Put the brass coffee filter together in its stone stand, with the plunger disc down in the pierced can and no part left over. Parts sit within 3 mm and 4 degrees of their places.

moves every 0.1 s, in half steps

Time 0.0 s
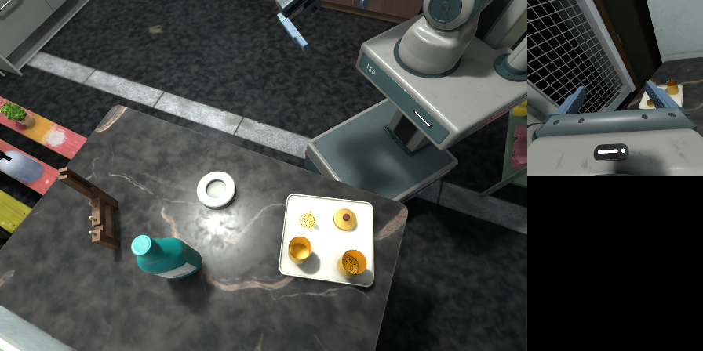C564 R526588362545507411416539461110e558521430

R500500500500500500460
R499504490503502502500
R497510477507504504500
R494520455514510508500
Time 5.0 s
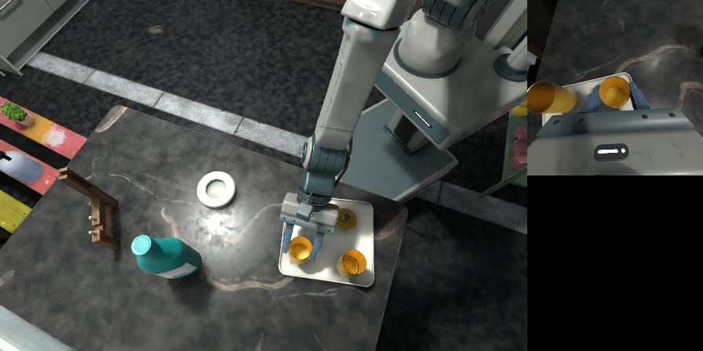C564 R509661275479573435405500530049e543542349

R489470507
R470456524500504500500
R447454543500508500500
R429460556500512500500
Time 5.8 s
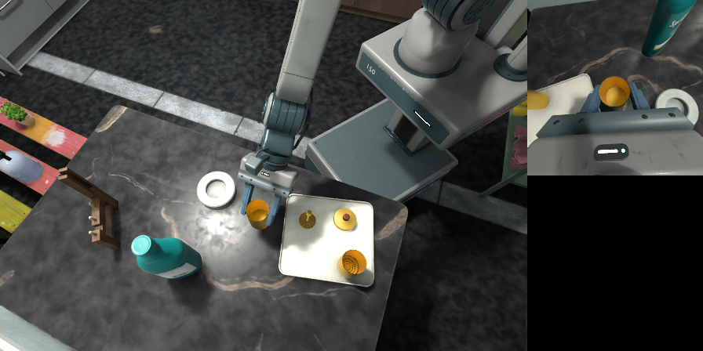C564 R484649295470573439410500543049e535536371

R418490566500514500500
R415492567500512500500
R416494565500512500500
R419502564500512500500
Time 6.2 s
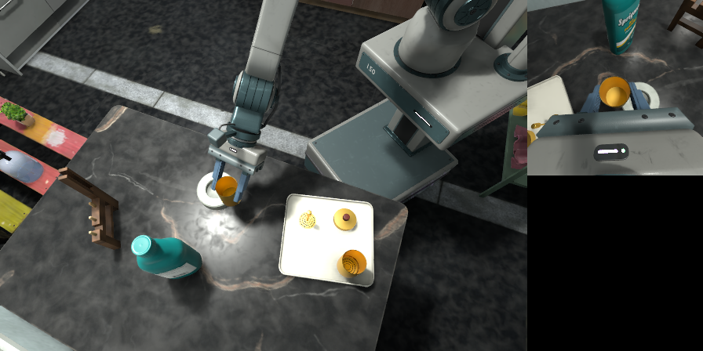C564 R469648307466573441413500550049e526540386

R428506557499512502500
R446514541499510502500
R469516526
R487512511500502500500
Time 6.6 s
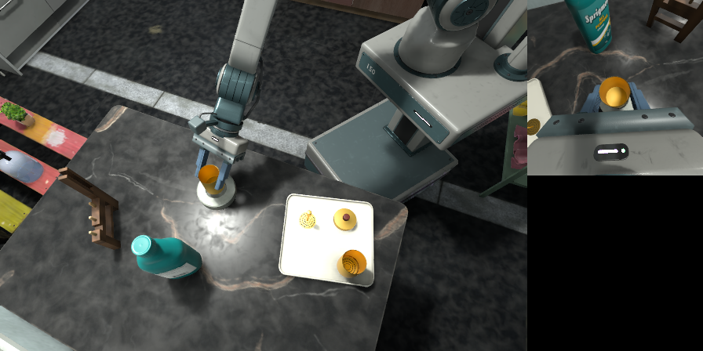C564 R457650316462573443417499555049e521545394

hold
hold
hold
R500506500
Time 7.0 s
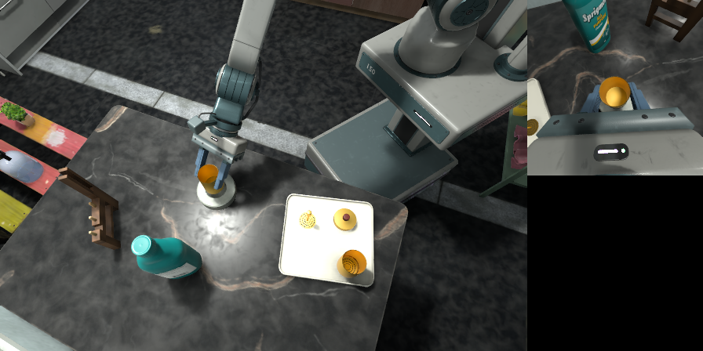C564 R457651316462573443417499556049e521545395

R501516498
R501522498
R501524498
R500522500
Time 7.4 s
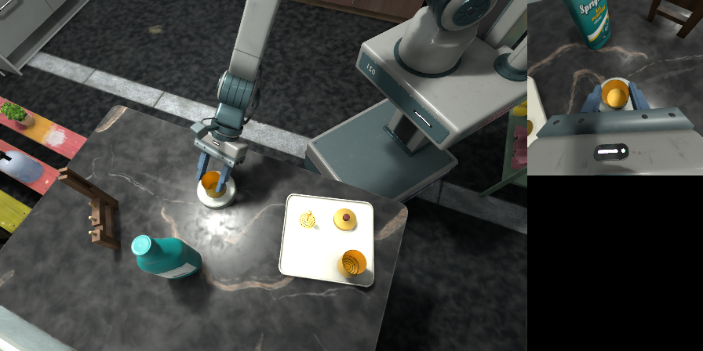C564 R457655316462573443417499556049e520546390

R500522500
R500520500
R501520503501500498521
R501522503
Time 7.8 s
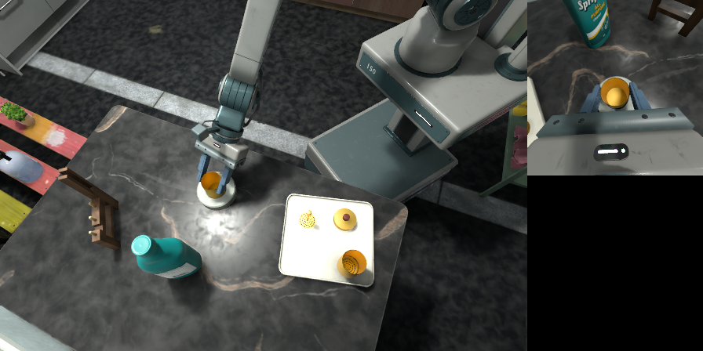C564 R457658316462573443417500556066e520548388

hold
hold
hold
R500500500
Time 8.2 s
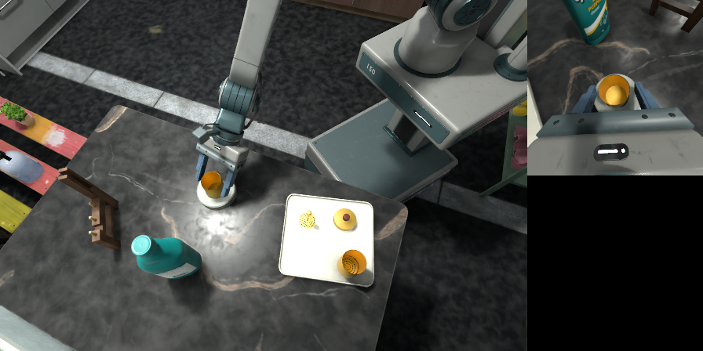C564 R457659316462573443417500556069e519549387

hold
hold
hold
R502486504
R507468508
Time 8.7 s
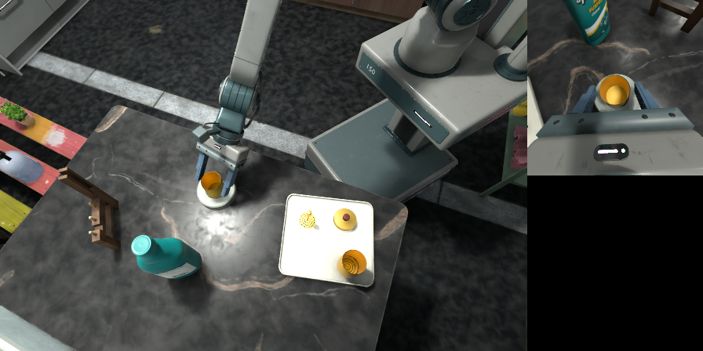C564 R457658316462573443417500556069e519548388

R513448514
R521438516500498500500
R543440502499494502500e532458537
R566452482497490501500e543454502
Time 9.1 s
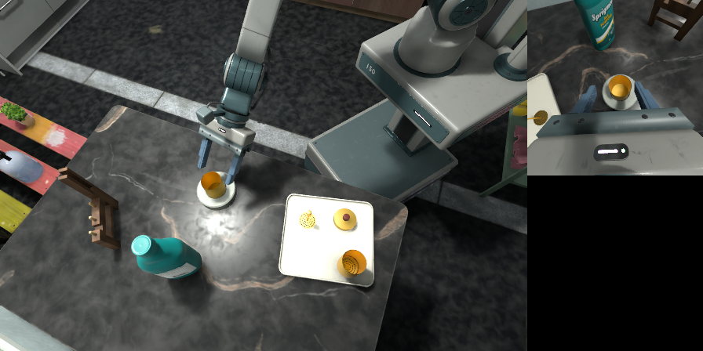C564 R464646318463573442416500554069e524541396

R586470460497486501500e548454465
R593482452497484501500e547460451
R595492448497484501500e544468444
R594498446497484501500e538476446
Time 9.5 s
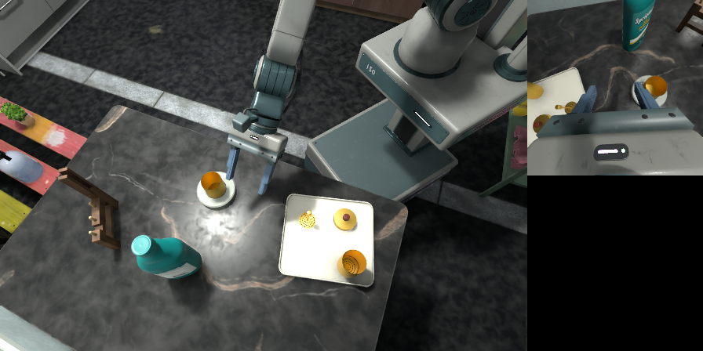C564 R480643310468571438411500545069e534532387

R592502445497484501500
R592506445497484501500
R592508445497484501500
R591508442497484501500
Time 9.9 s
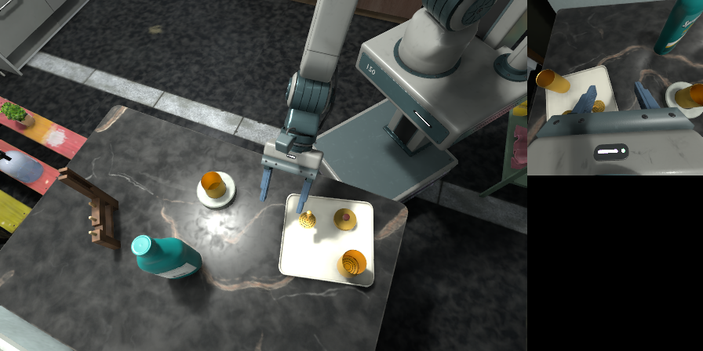C564 R502644297476570432406500534069e541529375

R590510444497484501500
R591510442497484501500
R590510444497484501500e524504454
R590510444496484502500e523506456
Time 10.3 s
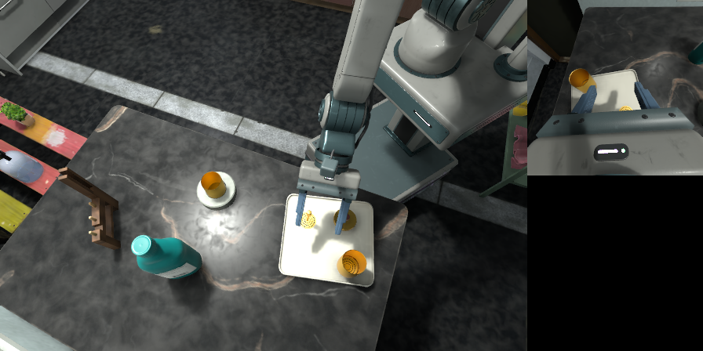C564 R521646285483568429403500523069e548529365

R588510447497484501500e523508456
R580508449497486501500e525506457
R561506462497490501500
R542504476497492501500
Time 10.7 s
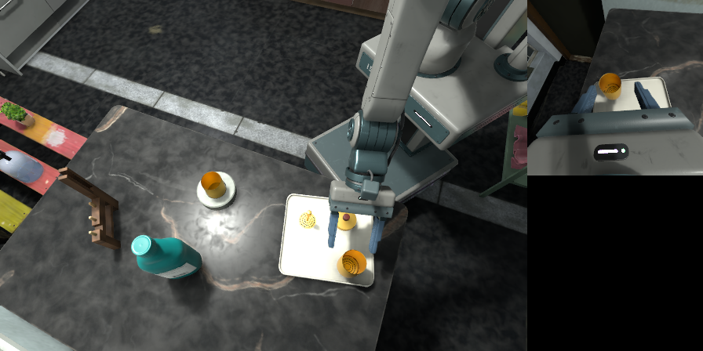C564 R535647275489566426401499514069e552530356

R521502487
hold
hold
hold
R498514492
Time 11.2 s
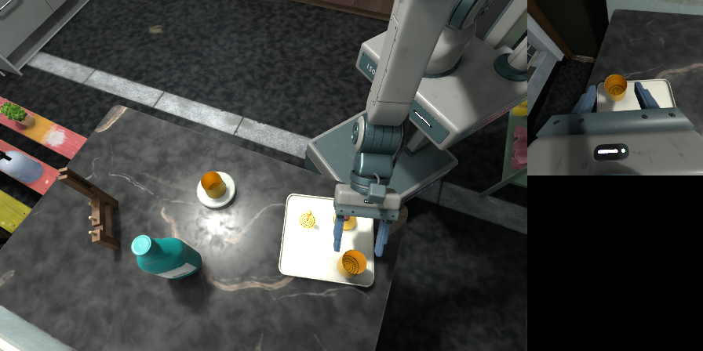C564 R537648274490566426401499513069e553531355

R496528484
R496544475
R497550473
R496544475
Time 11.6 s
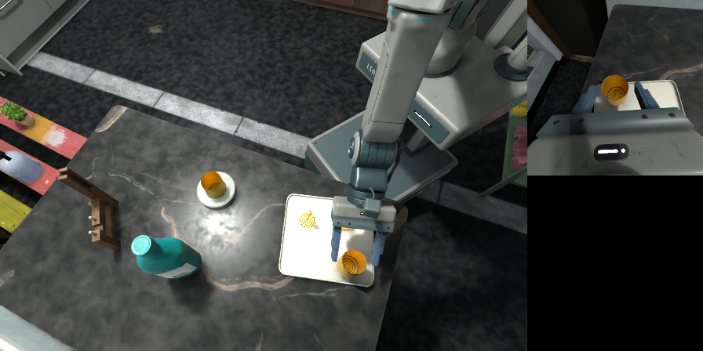C564 R536655270490566426401499513069e551537348

R498532483
R500514493
R499504497
hold
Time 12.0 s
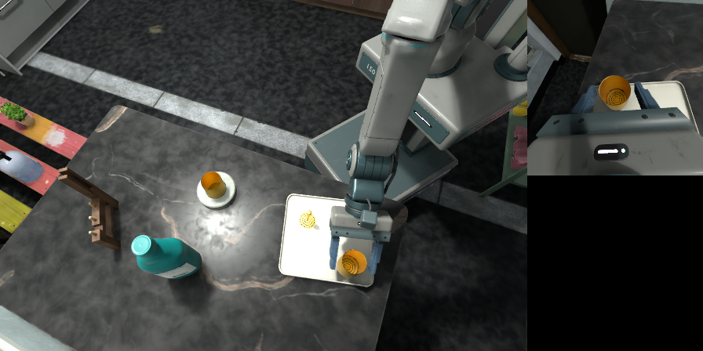C564 R536660267490566426401499513069e550541345

R500500500501500498460
R500500500501500498460
R500498500500500500460
R499500502500500500490
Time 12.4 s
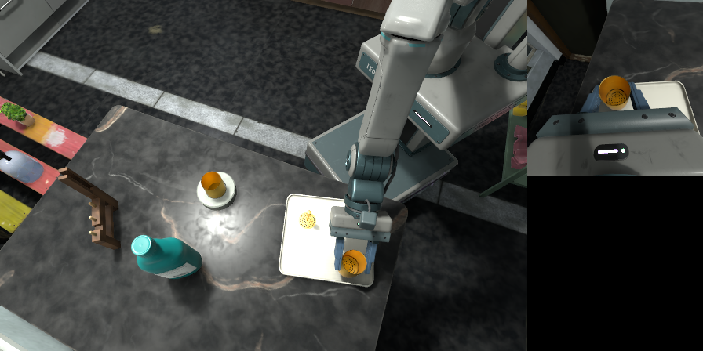C564 R536660267490566426401500513049e549541345

R500500500500500500490
R500500500500500500490
hold
hold
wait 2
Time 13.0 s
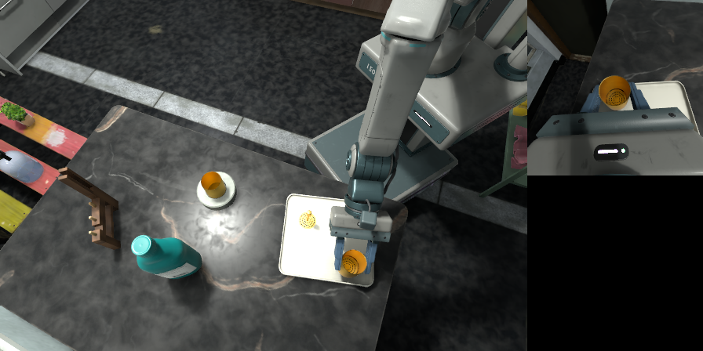C564 R536660267490566426401500513049e549541345

R494484503
R485468510500502500500
R461454524500508500500
R440450537500510500500
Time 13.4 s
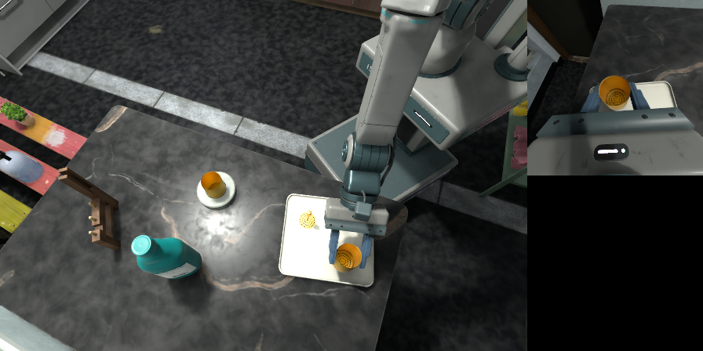C564 R531653270488566426401500516049e550537349

R420452546498514499500e477470568
R412458553498514499500e473478570
R408466555500516500500e474484566
R407468557500516500500e476486562
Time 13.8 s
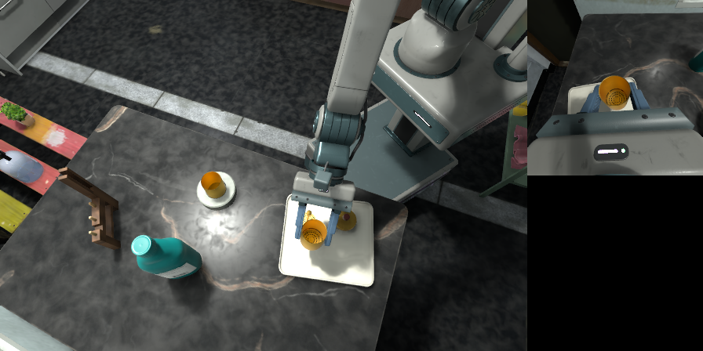C564 R513645281480566428404500526049e545532363

R407472557500516500500
R405474556500516500500
R405476556500516500500
R404478558500516500500
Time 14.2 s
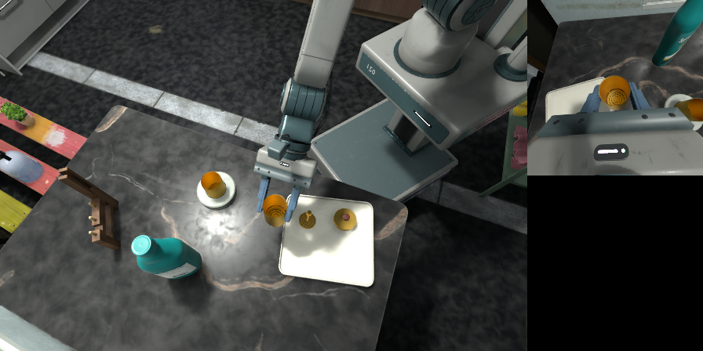C564 R493640293472566431407500537049e540530375

R404478558500516500500
R405480556500516500500
R406482559500516500500e465516568
R406484559500516500500e462522573
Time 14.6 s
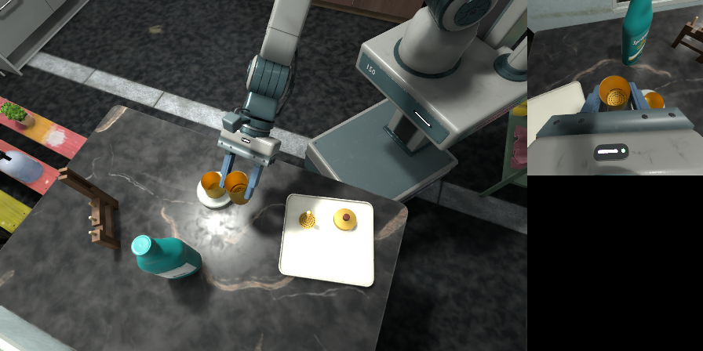C564 R474636305465567434412500547049e534532387

R407488557500516500500
R414492552499514502500
R436502539499510502500
R460510525500506500500
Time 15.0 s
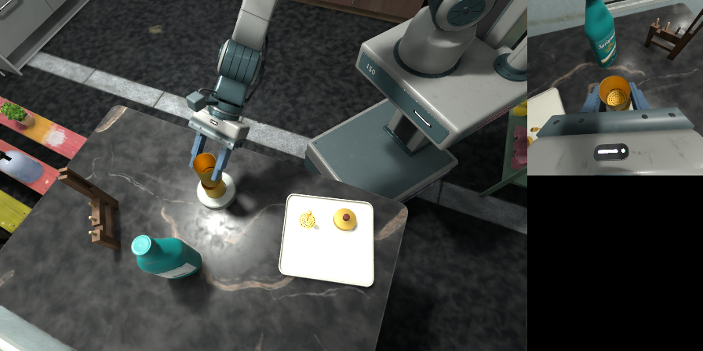C564 R458635315459567437416500555049e527538400

R481510510500504500500
R494504503
hold
hold
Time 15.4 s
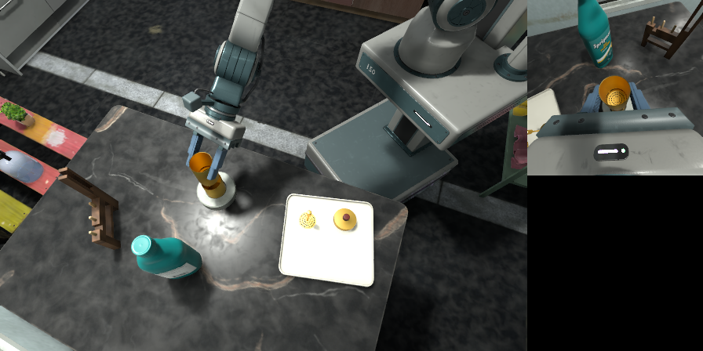C564 R457636316458567438417500556049e525540400

R500510500
R500520500501500498500
R500528500
R500528500
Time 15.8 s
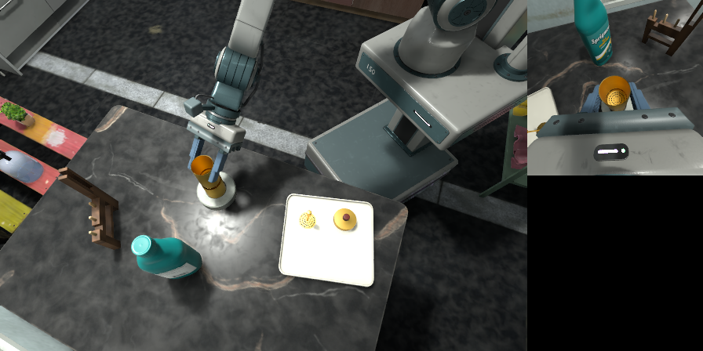C564 R457640316459567438417500556049e525541398

R503526499502500501500
R502522501
R501518503
hold
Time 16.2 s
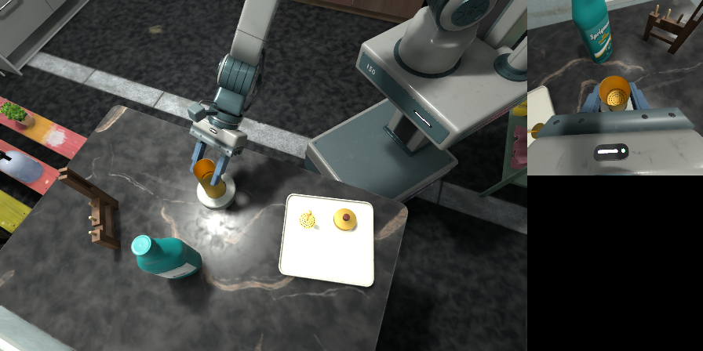C564 R457643315458566438417500556049e525541393

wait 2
R501504503
R501500503501500498521
hold
R500498500
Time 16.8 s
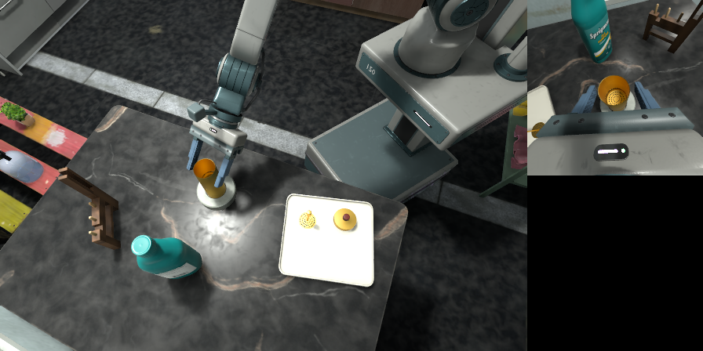C564 R457643316459567438417500556070e524541394

hold
R502496501
R503484506
R509466512
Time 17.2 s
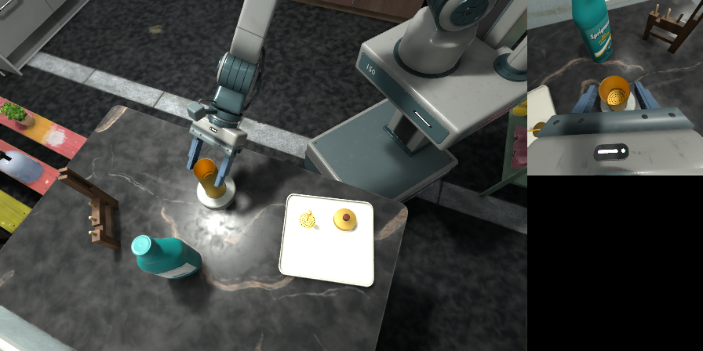C564 R457642316459567438417500556070e525540395

R517446519
R527434520501498498500
R550442510507496495500e508502606
R574464496516494493500e510498566
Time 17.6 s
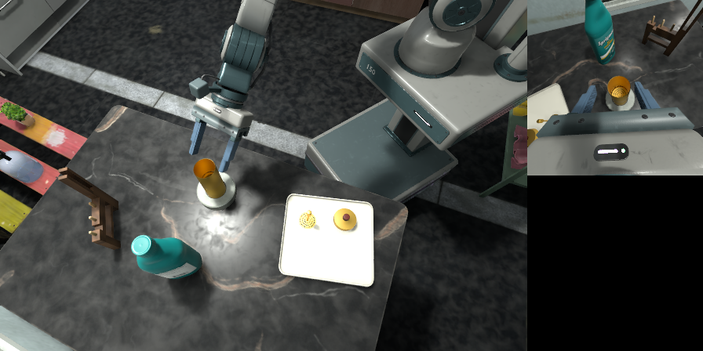C564 R463631320460569440417500555070e528538412

R600498470522488490500e510490506
R602524460523488488465
R601540457524488486500
R602544455524488486500
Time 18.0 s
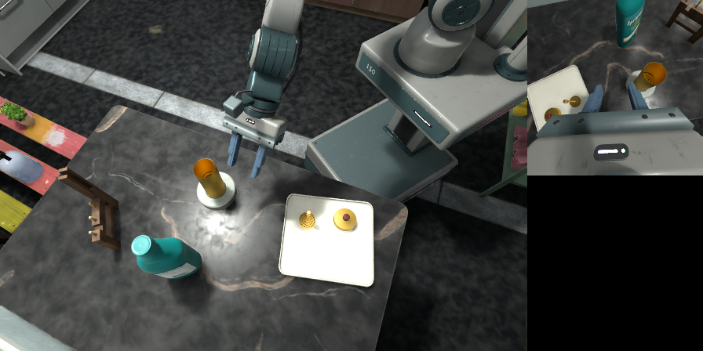C564 R483634313471581449412498548034e530536408

R601546457526488487500
R598546458526488487500
R597544457524488486500
R593542459523488488500
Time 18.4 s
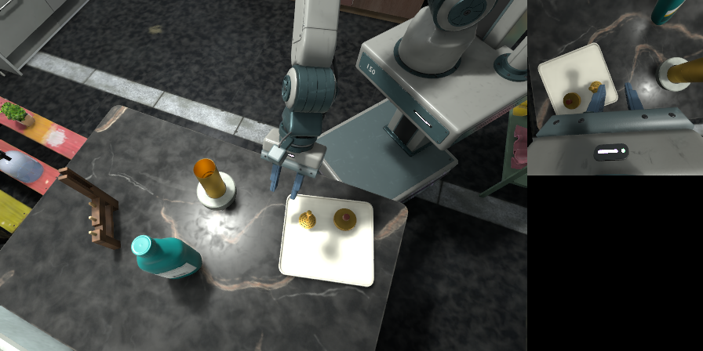C564 R504643304482591463408499540035e528537395

R576532468519490490500
R555522476514494492500
R528510488507498495500
R509504496
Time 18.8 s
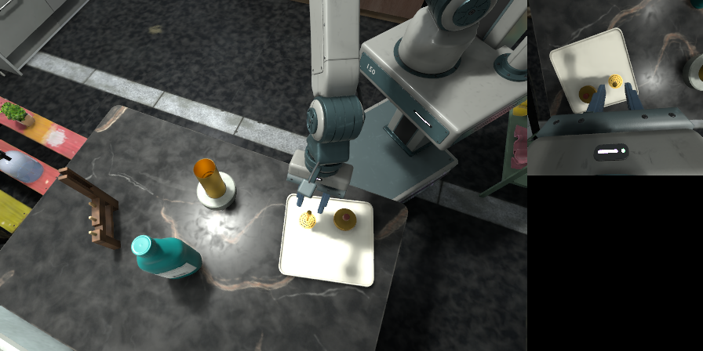C564 R516648298489595471407500536035e526540386

hold
hold
R498512499
R499522497
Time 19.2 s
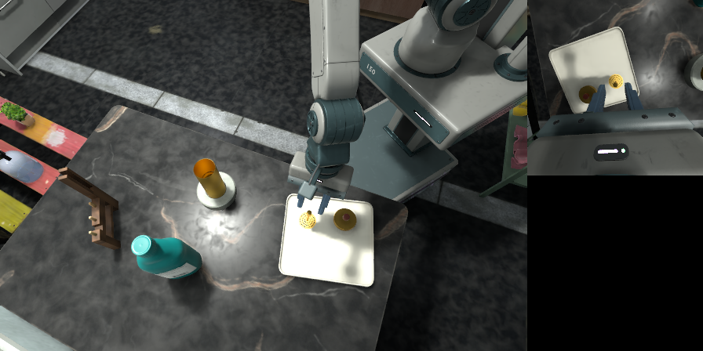C564 R516649298489595472407500536035e526541385

R499536497
R498540496
R498536496
R499524497
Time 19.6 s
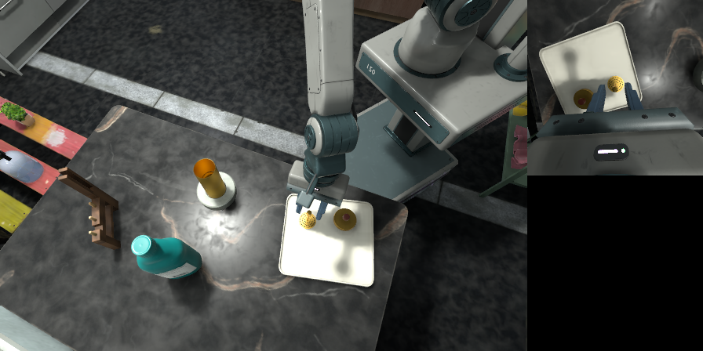C564 R516657297489595472407500536035e524544381

R501510498
R500504500
hold
R500500500500498500465
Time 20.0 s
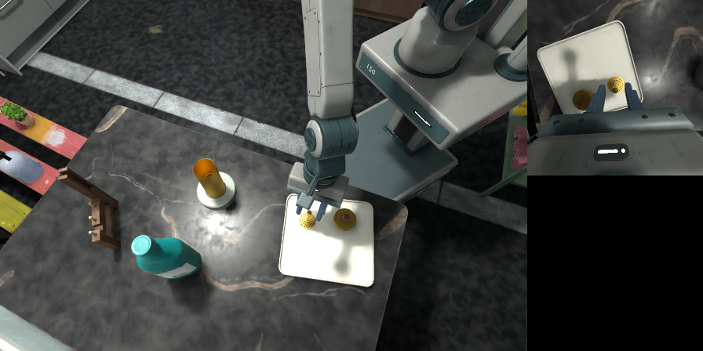C564 R516658297489595472407500536035e523545380

hold
hold
hold
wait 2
R497484501
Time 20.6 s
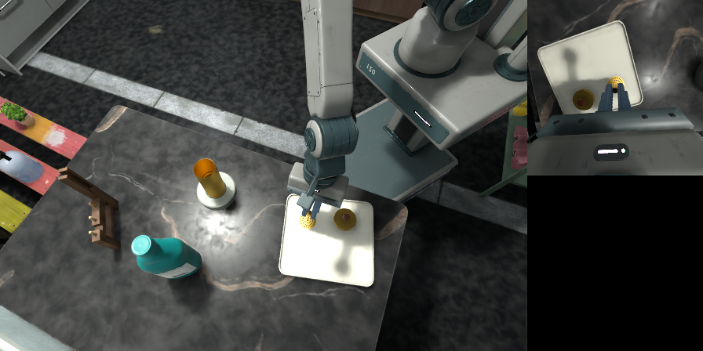C564 R516658297490595472406500535009e523545380

R495466501
R488440505500502500500
R477424508500504500500
R460416514500506500500
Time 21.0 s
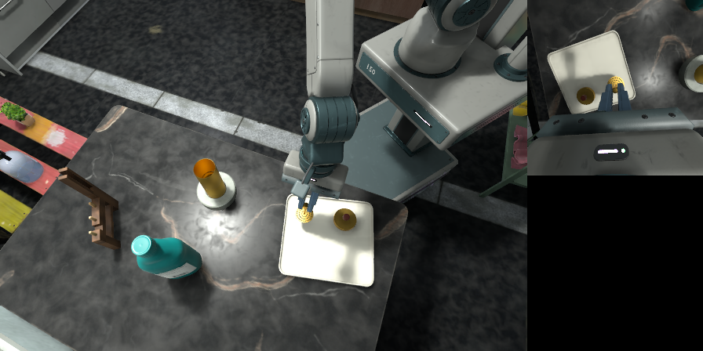C564 R513647298489595472407500536009e525541386

R445418519500506500500
R431426523500508500500
R422436527500508500500
R416446530500510500500
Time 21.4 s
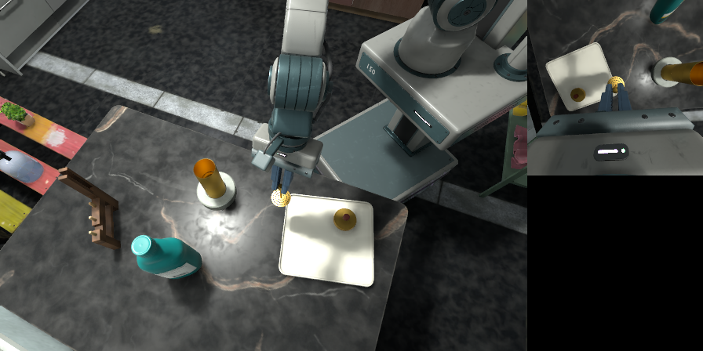C564 R498630303488595473409500542009e526539396

R413452531500510500500
R410458531500510500500
R408462532500510500500
R408466532499512502500
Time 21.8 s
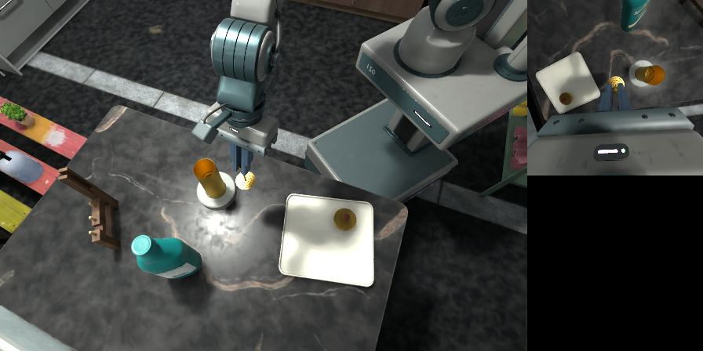C564 R479621310486595473412501548009e524542402

R408468532499512502500
R410474531502510501500
R417482531502508501500
R440496521500506500500
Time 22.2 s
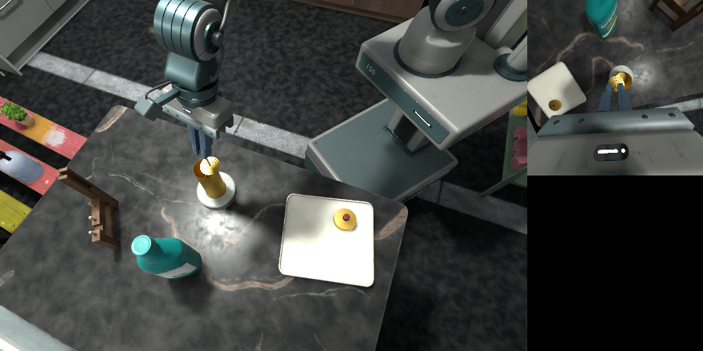C564 R462617316484595475416500554009e520546403

R462506513500506500500
R484508504
hold
hold
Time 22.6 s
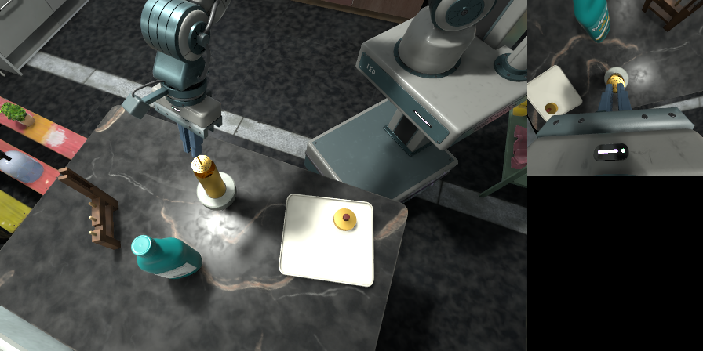C564 R458618317483595475417500556009e519548402

R499510502
R499520502
R499528502
R502530501
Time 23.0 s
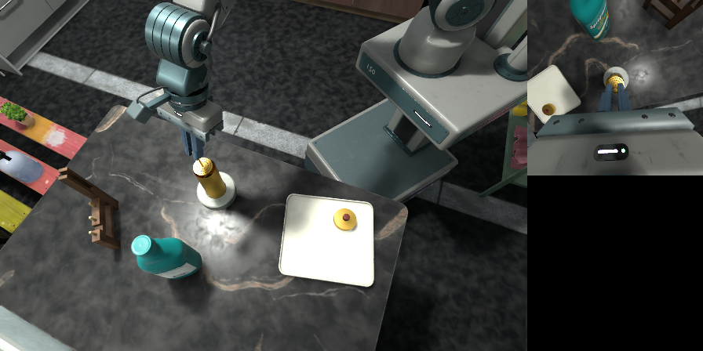C564 R458622317483595475417500556009e518549403

R503540499
R501550498
R501560498
R502562501
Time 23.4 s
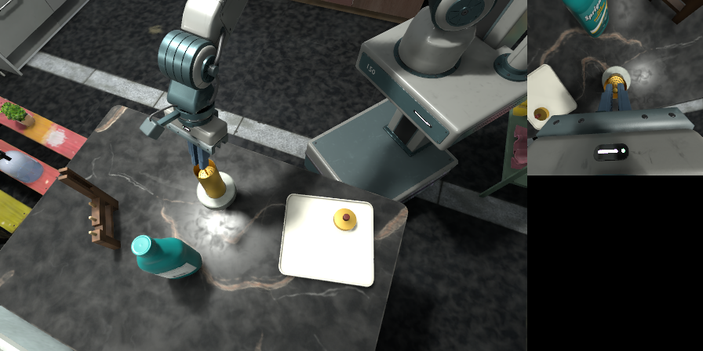C564 R458633317483595475417500556009e516553402

R502550501
R502534501
R500524500
R500520500499500502510
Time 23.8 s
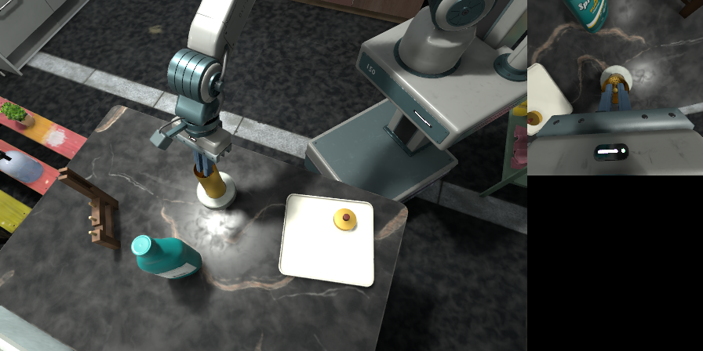C564 R458640317483595475417500556009e514556402

R500512500500500500507
hold
R500500500500500500500
hold
hold
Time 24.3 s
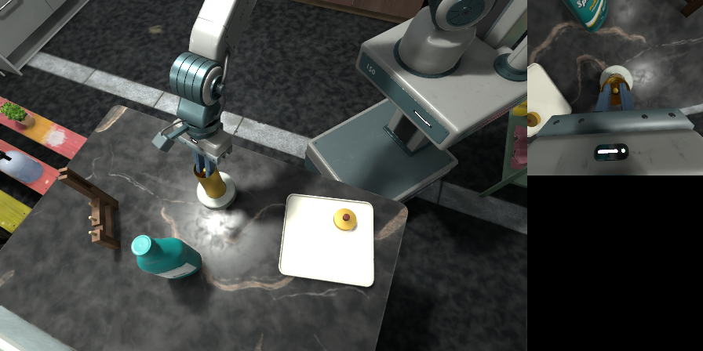C564 R458641317483595475417500556016e513557402

hold
R500484500
R501466498
R513450498497498501500e513480514
R529450494495494501500e516474523
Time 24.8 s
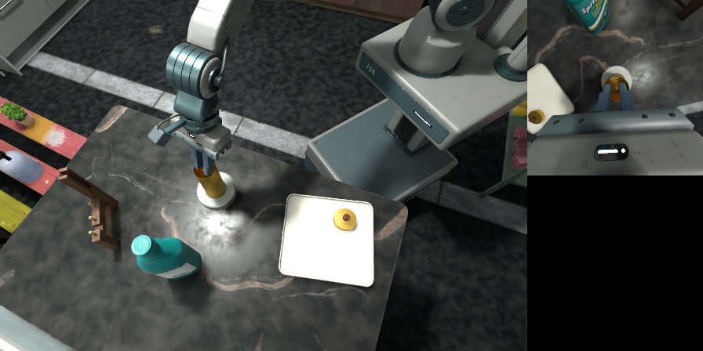C564 R459635317483595474417500555016e515554403

R561468487489486503500
R586490478485480505500
R604512477483478506500
R604524477481478505523
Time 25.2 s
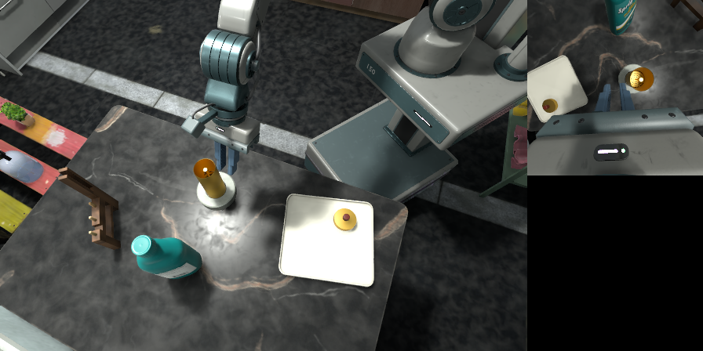C564 R475632314483592464411501545016e520548409

R603534478481478505500
R601538477481480505500
R603540478481480505500
R598538478484480504500
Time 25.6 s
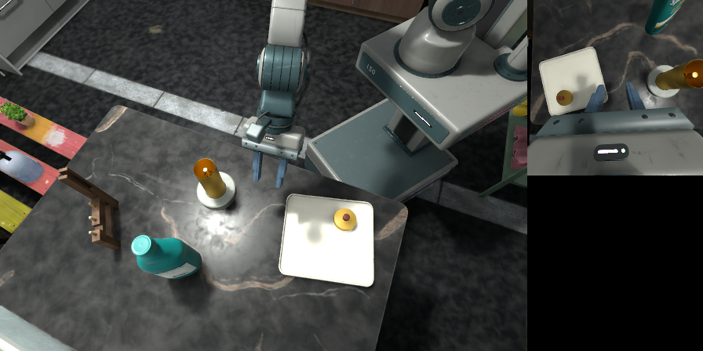C564 R496640309486585450405502531039e523543410

R576532484486484504500
R555524488489488503500
R548524493493490500500
R546520492496490500500e560452405
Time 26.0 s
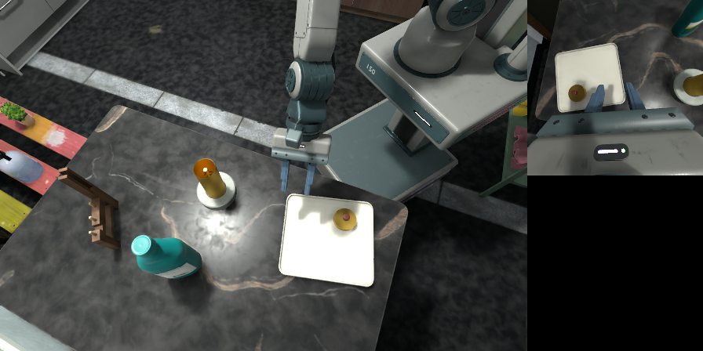C564 R508645307489581442403502522039e532533396

R550520490493488500500e557466406
R570528487488486505500e549482404
R589536482484482507500e536496405
R593538482484482507500e519512419
